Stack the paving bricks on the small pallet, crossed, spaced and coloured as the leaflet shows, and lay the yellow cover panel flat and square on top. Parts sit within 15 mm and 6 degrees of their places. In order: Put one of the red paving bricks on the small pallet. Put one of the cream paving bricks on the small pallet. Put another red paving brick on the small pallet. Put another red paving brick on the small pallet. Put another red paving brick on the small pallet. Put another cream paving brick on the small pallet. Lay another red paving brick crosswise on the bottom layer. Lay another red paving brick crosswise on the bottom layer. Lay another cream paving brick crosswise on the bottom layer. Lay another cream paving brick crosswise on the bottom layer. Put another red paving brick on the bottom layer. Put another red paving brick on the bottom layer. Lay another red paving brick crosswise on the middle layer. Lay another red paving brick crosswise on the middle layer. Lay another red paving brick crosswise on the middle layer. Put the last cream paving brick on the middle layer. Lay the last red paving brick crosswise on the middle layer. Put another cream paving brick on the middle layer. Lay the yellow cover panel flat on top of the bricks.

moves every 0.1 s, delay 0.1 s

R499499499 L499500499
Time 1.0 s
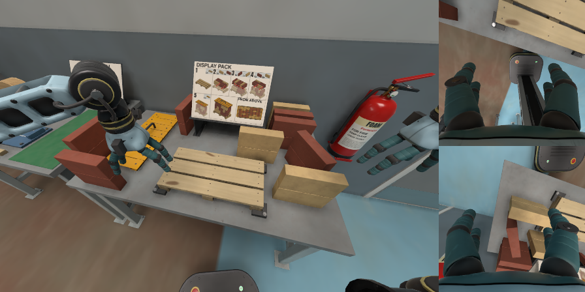C545 R614574311500600500400500493112t519434631i519566631m481566631r481434631e622523235 L449580314500600500600500507112t519566631i519434631m481434631r481566631e388537269

R499497499 L499497499
R499490499e500491501 L499490499e500491500
R499481499e500482501 L500481499e500482500
R500472498e500475501 L500472499e501474501
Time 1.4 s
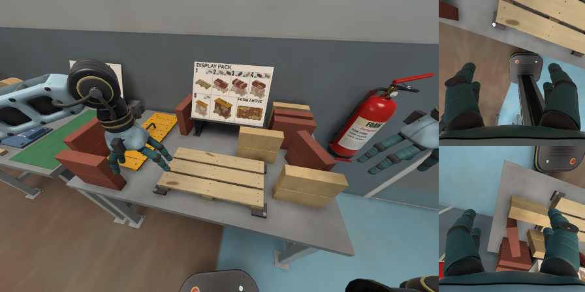C545 R614574311500600500400500493112t519434631i519566631m481566631r481434631e622523234 L449580314500600500600500507112t519566631i519434631m481434631r481566631e388537269

R500468498e500473501 L500469498e501472501
R500469499e500473501 L499470499e500473500
R499472499e500474501 L499473499e500474500
R499478499e501475501 L499478499e500476500
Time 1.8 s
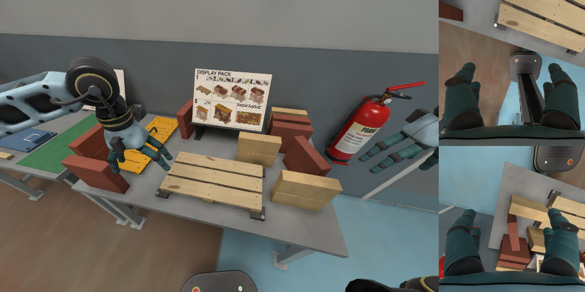C545 R614573311500600500400500493112t519434631i519566631m481566631r481434631e622524235 L449579314500600500600500507112t519566631i519434631m481434631r481566631e388538269

Re501482500 Le499482500
hold
hold
hold
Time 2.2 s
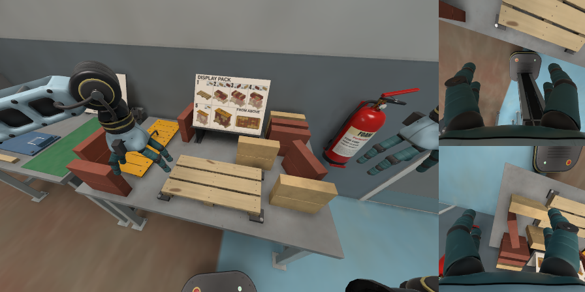C545 R614575311500600500400500493112t519434631i519566631m481566631r481434631e622523235 L449581314500600500600500507112t519566631i519434631m481434631r481566631e388538269

hold
B502499500
B509495499
L500499500 B520489498
B531483497
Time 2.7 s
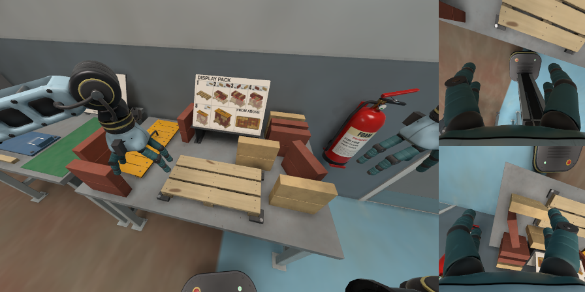C545 R614574311500600500400500493112t519434631i519566631m481566631r481434631e624523238 L449581314500600500600500507112t519566631i519434631m481434631r481566631e389538273

B540478496
B547474496
B552471495
R500499499 B555469495
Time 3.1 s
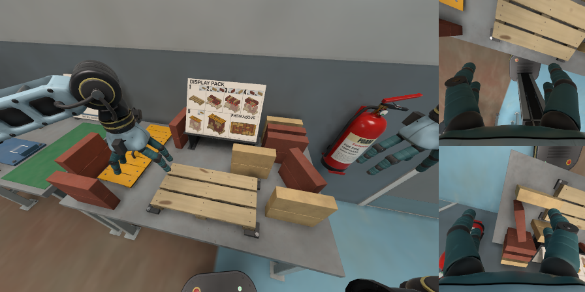C545 R614575311500600500400500493112t519434631i519566631m481566631r481434631e624523238 L449581314500600500600500507112t519566631i519434631m481434631r481566631e389537273

B555469495
B552471495
B548474495
B542477496
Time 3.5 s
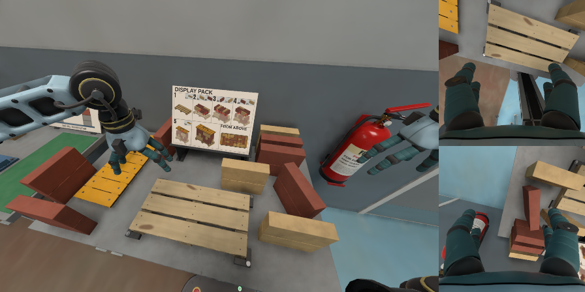C545 R614575310500600500400500493112t519434631i519566631m481566631r481434631e623523236 L449581314500600500600500507112t519566631i519434631m481434631r481566631e388537271

B533481497
B523487498
B512494499
hold
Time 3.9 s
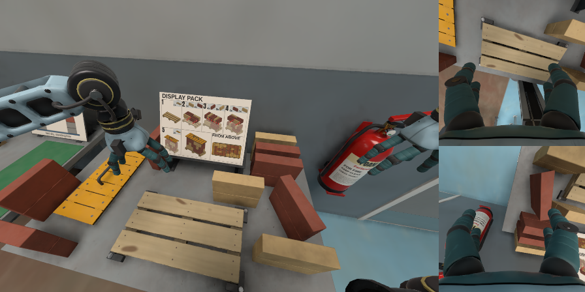C545 R613575310500600500400500493112t519434631i519566631m481566631r481434631e621523233 L449580313500600499600500507112t519566631i519434631m481434631r481566631e387537268

hold
hold
hold
hold
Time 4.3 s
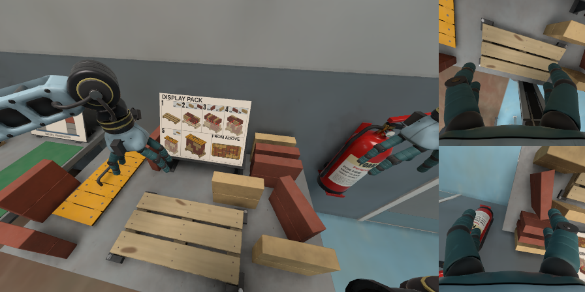C545 R614574311500600500400500493112t519434631i519566631m481566631r481434631e622523235 L449580314500600500600500507112t519566631i519434631m481434631r481566631e388537270

hold
hold
hold
hold
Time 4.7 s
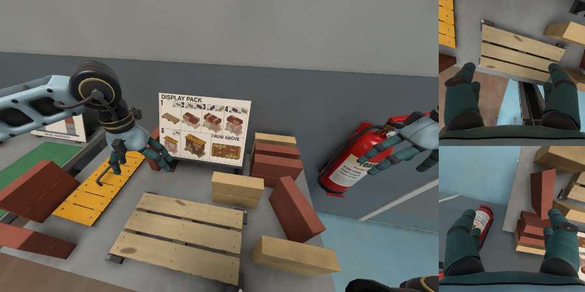C545 R614575311500600500400500493112t519434631i519566631m481566631r481434631e622523234 L449581314500600500600500507112t519566631i519434631m481434631r481566631e388537269

hold
hold
Re505510502
Re511525504
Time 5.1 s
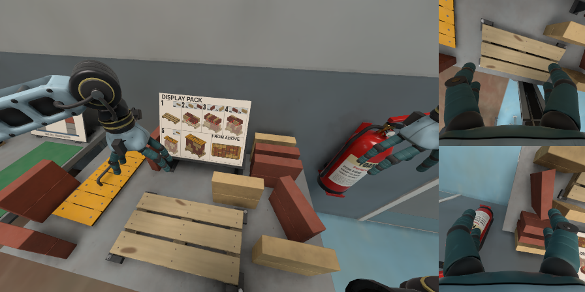C545 R614574311500600500400500493112t519434631i519566631m481566631r481434631e622523235 L449581314500600500600500507112t519566631i519434631m481434631r481566631e388537269

Re515538507
Re515543510
Re512540511
Re508533513
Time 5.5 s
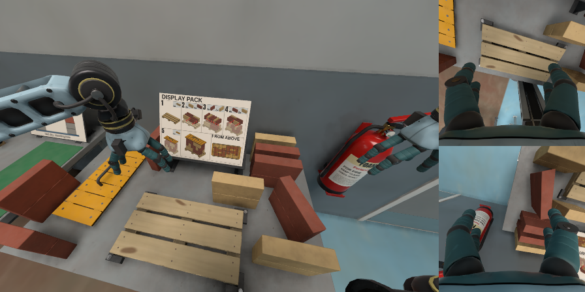C545 R614574311500600500400500493112t519434631i519566631m481566631r481434631e626533236 L449580314500600500600500507112t519566631i519434631m481434631r481566631e388537269

Re506529511
Re504523510
Re503520509
Re502516510
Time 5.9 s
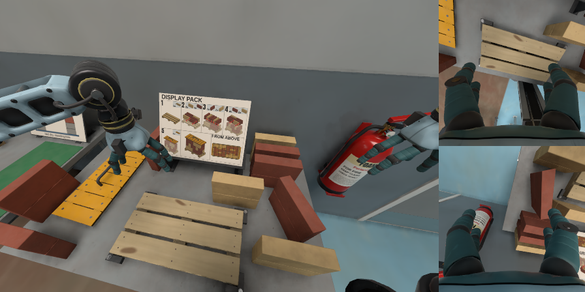C545 R614574311500600500400500493112t519434631i519566631m481566631r481434631e628544240 L449580314500600500600500507112t519566631i519434631m481434631r481566631e388537269

R498503500500499500500t500509500i500491500m500491500r500509500
R496513504500497500500t500512500i500488500m500488500r500512500
R491523511500493500500t500511500i500489500m500489500r500511500
R485529522500486500500t500511499i500490499m500490499r500510499
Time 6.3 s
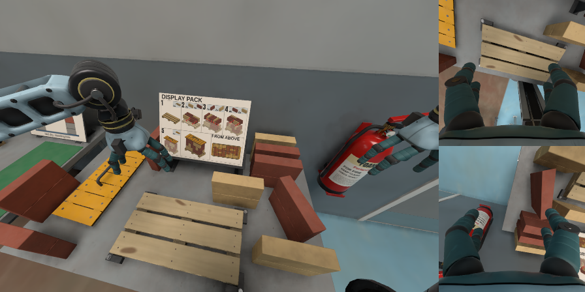C545 R613577312500600500400500491097t519444631i519557632m481557632r481443632e629547241 L449580314500600500600500507112t519566631i519434631m481434631r481566631e388537269

R479529532500481500500t500511500i500489500m500489500r500511500
R475527538500478500500t500511500i500489500m500489500r500511500
R474525540501477500500t500511500i500488500m500488500r500512500
R473524541501476500500t500505500i500491500m500491500r500509500e490514543 Le500500500
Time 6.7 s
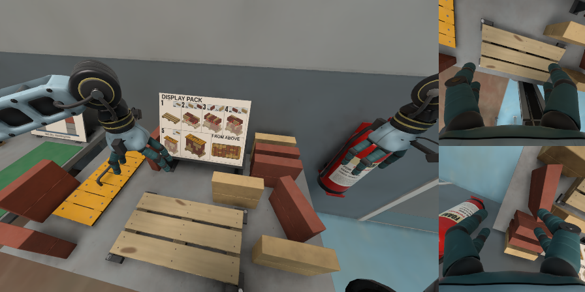C545 R606587322500600499405499470072t519457631i519545631m481545631r481455631e627552254 L449580314500600500600500507112t519566631i519434631m481434631r481566631e388537269

R473523541501476500500t500504500i500496500m500496500r500504500
R473522541501476499500i500498500m500498500r500502500
R473522541502476499500t500508499i500490499m500490499r500510499
R473523541502476500500t500502500i500497500m500497500r500503500
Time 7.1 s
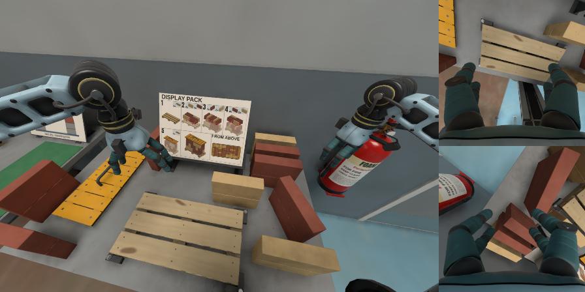C545 R598595336500600498417499444060t519462631i519539631m481539631r481461631e622556268 L449580314500600500600500507112t519566631i519434631m481434631r481566631e388537269

R473523541502476500500t500499500i500500499m500500499r500500499
R474523540501476500500i500503500m500503500r500497500
R474522540501476500500
R474522541501476500500
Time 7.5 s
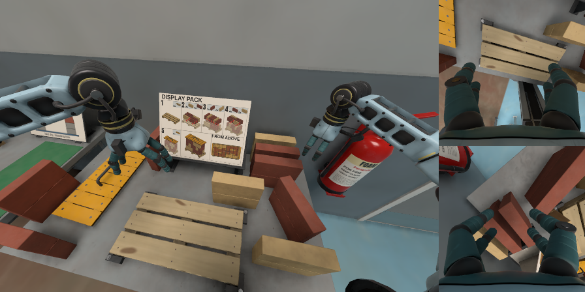C545 R589603351500600499436499423057t519463631i519536631m481536631r481464631e614560282 L449580314500600500600500507112t519566631i519434631m481434631r481566631e388537269

R474523541502476500500
R473523541502476500500
R474524540502476500500
R475526538502477499500
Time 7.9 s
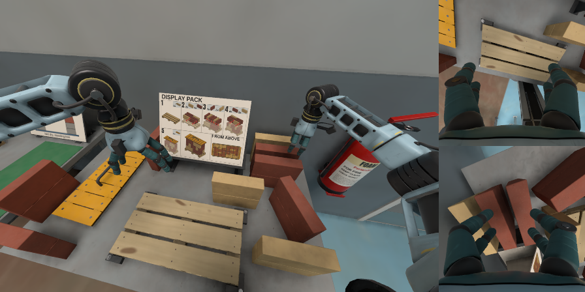C545 R581610363499600499457498410058t519463631i519537631m481537631r481463631e605563291 L449580313500600500600500507112t519566631i519434631m481434631r481566631e388537269

R479528532502480499500
R485528523502486499500
R491523513502492500500
R496515506
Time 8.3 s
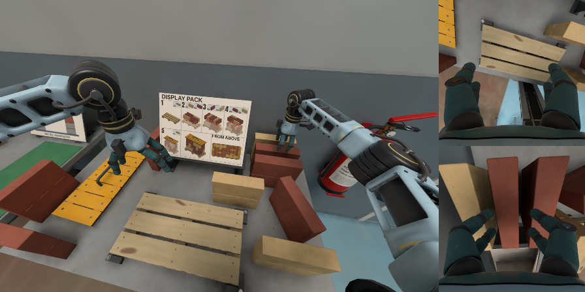C545 R574619374500600499479499402058t519463631i519537631m481537631r481463631e591564300 L449580313500600500600500507112t519566631i519434631m481434631r481566631e388537269

R499506501501499500500
hold
hold
hold
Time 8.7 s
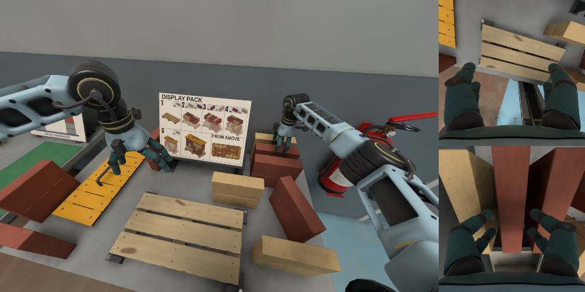C545 R573623376500600500482500402058t519463631i519537631m481537631r481463631e588565301 L449580313500600500600500507112t519566631i519434631m481434631r481566631e388537269

hold
hold
R500499498
R500499497
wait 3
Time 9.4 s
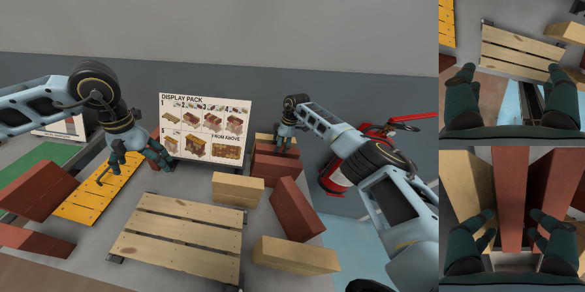C545 R573623376500600500482500402058t519463631i519537631m481537631r481463631e588565301 L449580313500600500600500507112t519566631i519434631m481434631r481566631e388537269

R500511499t500504500i500496500m500496500r500504500
R500521499t500505500i500495500m500495500r500505500
R500523499t500505500i500495500m500495500r500505500
R500516499t500505500i500495500m500495500r500505500
Rt500499500i500495500m500495500r500505500
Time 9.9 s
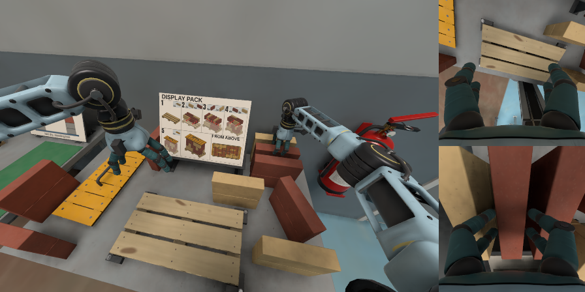C545 R573629376500600500482500402049t519467631i519532631m481532631r481467631e587568301 L449580313500600500600500507112t519566631i519434631m481434631r481566631e388537269

R499503498t500499500i500499500m500499500r500499500
Rt500512497i500482496m500482496r500518496
Rt500526492i500466487m500466487r500536487
R500500499t500534487i500455477m500455477r500548476
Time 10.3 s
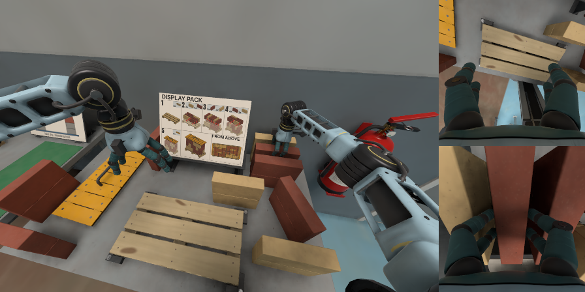C545 R573630376500600500482500402046t519468631i519530631m481530631r481468631e587568301 L449580313500600500600500507112t519566631i519434631m481434631r481566631e388537269

R500498499
R500487498t500531488
R500473498
R500452496
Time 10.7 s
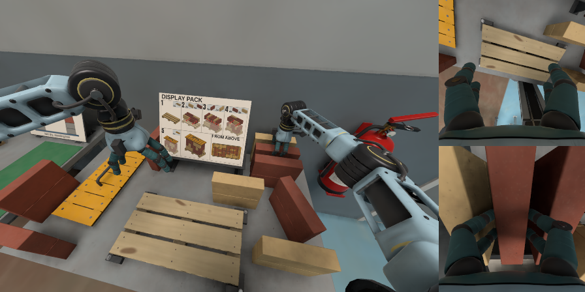C545 R573630376500600499482499402043t519470630i519529631m481529631r481470631e587568300 L449580313500600500600500507112t519566631i519434631m481434631r481566631e388537268

R499433492
R499424483
R499418474
R498427463
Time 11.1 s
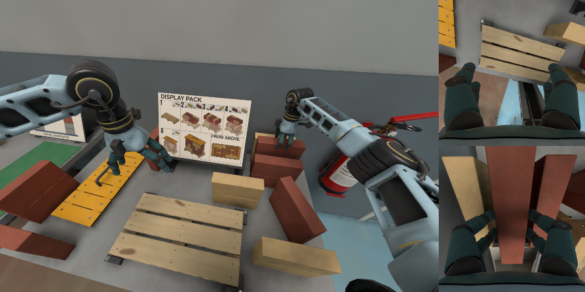C545 R573615373500600500482500402043t519470630i519529631m481529631r481470631e592562298 L449580313500600500600500507112t519566631i519434631m481434631r481566631e387537267

R496439453
R492457442
R486469436
R478480433
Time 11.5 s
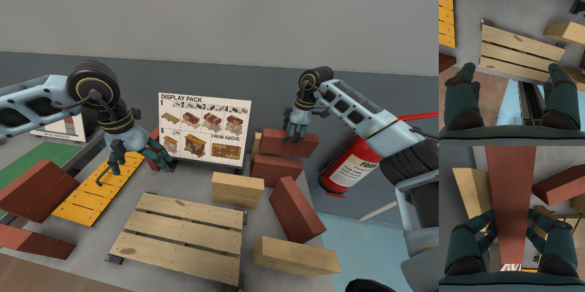C545 R572596360500600501482501402043t519470630i519529631m481529631r481470631e603558291 L449580313500600500600500507112t519566631i519434631m481434631r481566631e387537267

R470487435
R462493438
R456496443
R450498448
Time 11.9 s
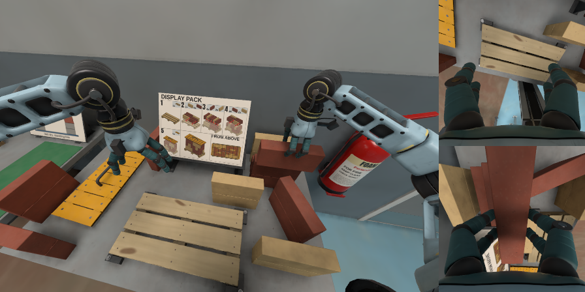C545 R563593339501600501482501402043t519470630i519529631m481529631r481470631e612559283 L449580313500600500600500507112t519566631i519434631m481434631r481566631e387537268

R445500453
R441501457e482499520
R440503461e477499524
R439506464e470499528
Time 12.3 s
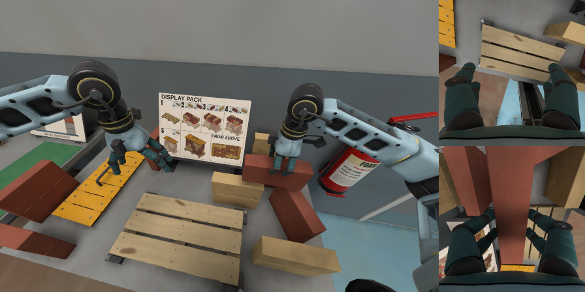C545 R544596321501600500482501402043t519470630i519529631m481529631r481470631e608560288 L449580313500600500600500507112t519566631i519434631m481434631r481566631e387537268

R438510466e463506530
R439515467e459510529
R440520469e457515526
R443524469e455517522
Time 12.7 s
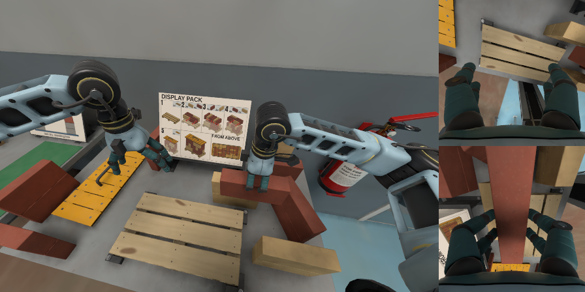C545 R526600312501600500482500402043t519470630i519529631m481529631r481470631e599562295 L449580313500600500600500507112t519566631i519434631m481434631r481566631e388537268

R445528469e452517519
R448531468e453518515
R450534467e454519511
R455537468e456523505
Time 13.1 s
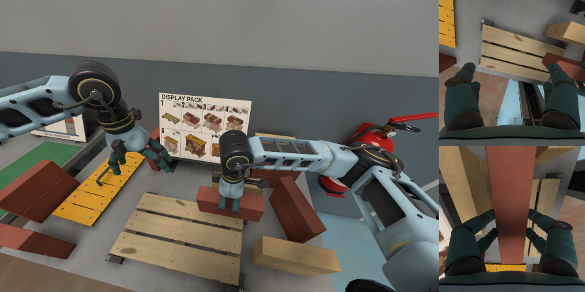C545 R508612302501600500482500402043t519470630i519529631m481529631r481470631e583568302 L449581313500600500600500507112t519566631i519434631m481434631r481566631e388537268

R461540469e462524501
R471540474e471522497
R480538480e480519496
R488531488e489515495
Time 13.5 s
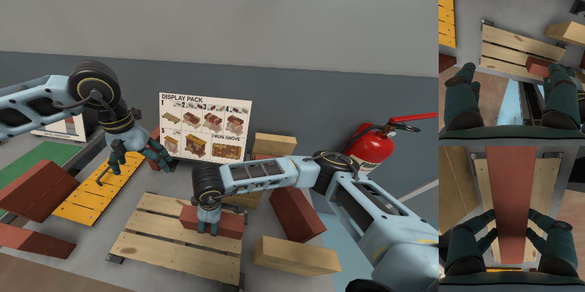C545 R494630291501600500482500402043t519470630i519529631m481529631r481470631e568578302 L449581313500600500600500507112t519566631i519434631m481434631r481566631e388537268

R494524492e494511496
R498516496e498507497
R499511498e500505498
Re500502499
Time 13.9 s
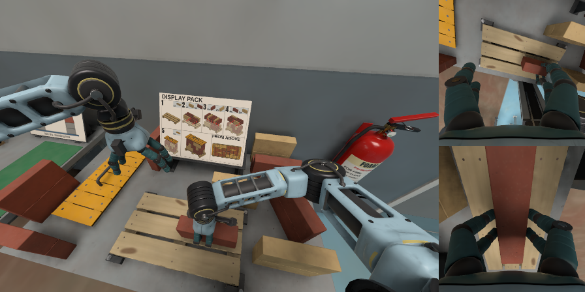C545 R491640289501600500482500402043t519470630i519529631m481529631r481470631e567582301 L449581313500600500600500507112t519566631i519434631m481434631r481566631e388537268

R500498498
hold
hold
R500502499t500516496i500475492m500475492r500525492 Lt500488500i500512500m500512500r500488500
R500501499t500501500i500501500m500501500r500501500 L501501499
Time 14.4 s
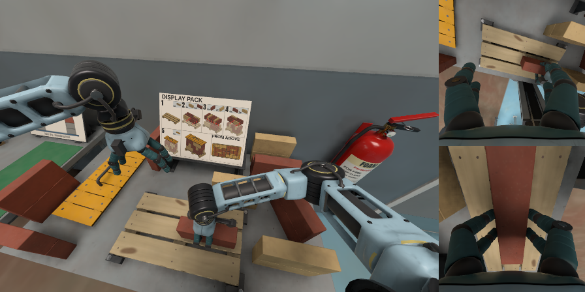C545 R491641289500600500482500402043t519470630i519529631m481529631r481470631e567582301 L449581313500600500600500507112t519566631i519434631m481434631r481566631e388537269

R501500499t500498500i500502500m500502500r500498500 L506509500500497500500t500489500i500511500m500511500r500489500
R501497499t500496500i500504500m500504500r500496500 L512519502500494500500t500489499i500510499m500510499r500489499
R501486499t500491500i500510500m500510500r500491500 L523525507500488500500t500489500i500511500m500511500r500489500
R503474501t500490501i500511500m500510500r500490500 L534525511501482500500t500490500i500511500m500511500r500489500
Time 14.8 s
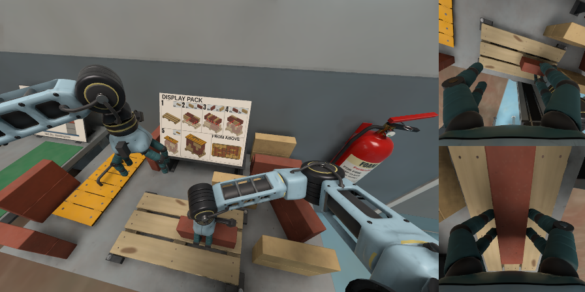C545 R491641290500600500482500402049t519467630i519532631m481532631r481467631e567582301 L450584314500600500599500510088t519551631i519447631m481447631r481552631e389538270

R510465506t500494501i500507500m500507500r500493500 L541523515501478500500t500496500
R519462513r500498500 L544521518501477500500t500485499i500523498m500523498r500477498
R533466522 L544520520501476500500t500495500i500506500m500506500r500494500
R545471530 L543519521501476500500t500501500i500498500m500498500r500502500
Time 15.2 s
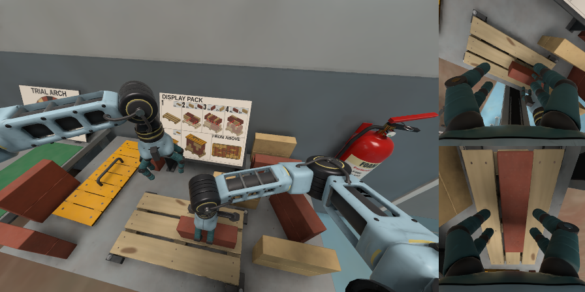C545 R495629292500600500482500402066t519458631i519541631m481541631r481459631e572577303 L464593320499600499593501536055t519536631i519466631m481466631r481534631e400539283

R554477535 L543519521501476499500e539503527
R559481536 L544519521501476499500e540502524
R561486535 L544519520501476499500
R562490535500501499500 L544519519501476500500
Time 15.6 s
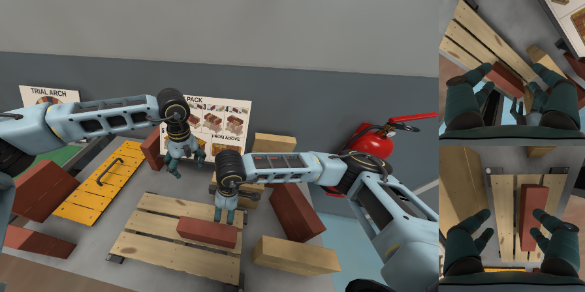C545 R512622304499600500482500402066t519458631i519541631m481541631r481459631e591571298 L478600327500600499580501560065t519540631i519460631m481460631r481540631e414540291

R562494535 L544519517501476500500
R562496536 L544519515501476500500
R561498537 L544520511502476499500
R560499539 L545519508502476499500
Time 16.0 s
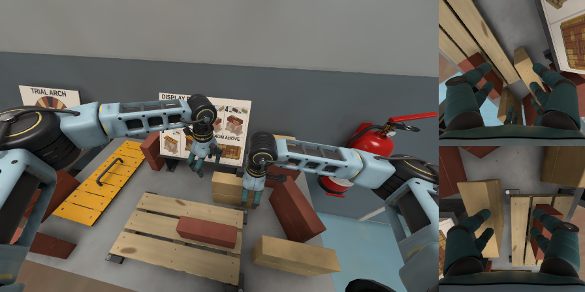C545 R533619317499600500481499402066t519458631i519541631m481541631r481459631e606566289 L493606333499600499560502580065t519541631i519459631m481459631r481541631e429543297

R557500542 L546519503502476499500
R554500545e513491488 L547520498501476499500
R550500549e505492496 L546522493501477499500
R546501553 L543523490501479499500
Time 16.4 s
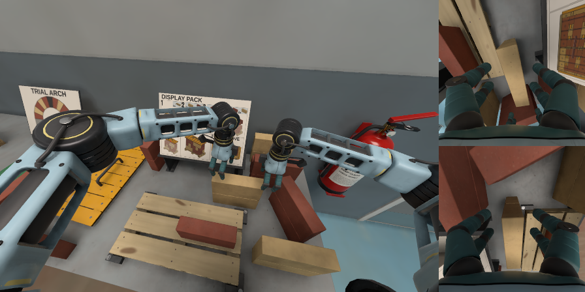C545 R552620331500600499482499402066t519458631i519541631m481541631r481459631e611563283 L508614335499600499536501593065t519541631i519459631m481459631r481541631e444548299

R539502555 L533524489501484499500
R532503553 L522522491501489499500
R522506544 L511516494
R514507533
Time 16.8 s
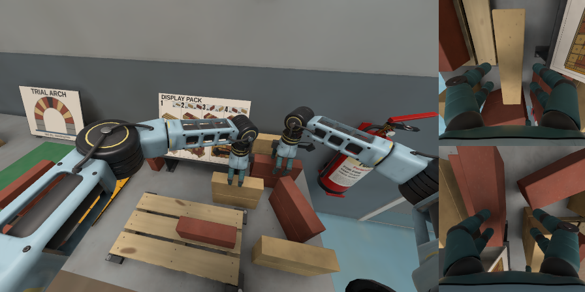C545 R564621348499600499481498402066t519459631i519541631m481541631r481459631e609563286 L519621332500600500519500598065t519541631i519459631m481459631r481541631e451551298

R507506519
hold
hold
L499499499
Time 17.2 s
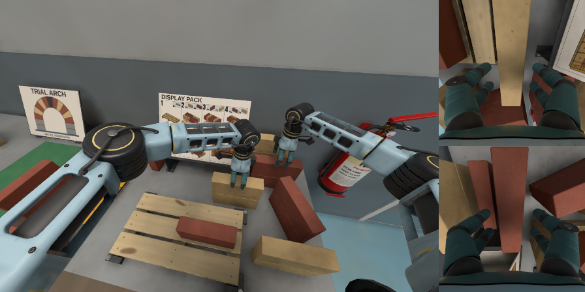C545 R568623356500600499481499402066t519459631i519541631m481541631r481459631e605564289 L520623331500600500517500599065t519541631i519459631m481459631r481541631e452552298

hold
hold
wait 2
R498499499 L498499498
hold
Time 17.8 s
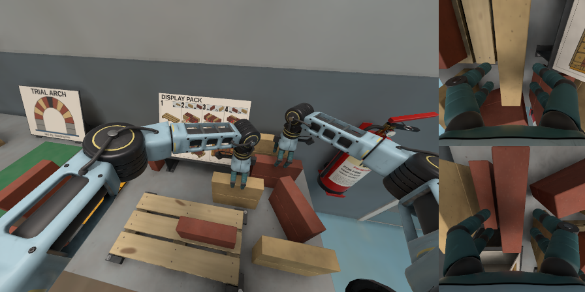C545 R568623357500600500481500402066t519459631i519541631m481541631r481459631e605564289 L520623332500600500517500598065t519541631i519459631m481459631r481541631e452552298

L498499498
hold
hold
L499508499t500495500i500505500m500505500r500495500
L499517499
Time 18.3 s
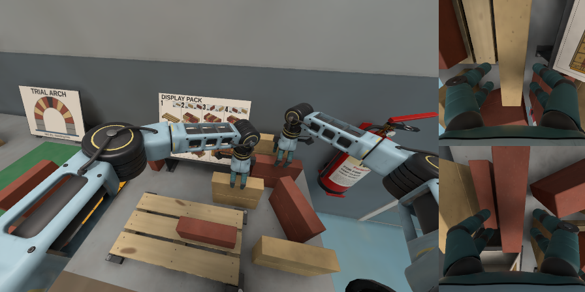C545 R568623357500600500481500402066t519459631i519541631m481541631r481459631e605564290 L520623331500600500517500598065t519541631i519459631m481459631r481541631e452552298

L499521499t500495500
L499518499t500495500i500505500m500505500r500495500
L499511498t500495500i500505500m500505500r500495500
R499498499 L499505498t500495500i500505500m500505500r500495500
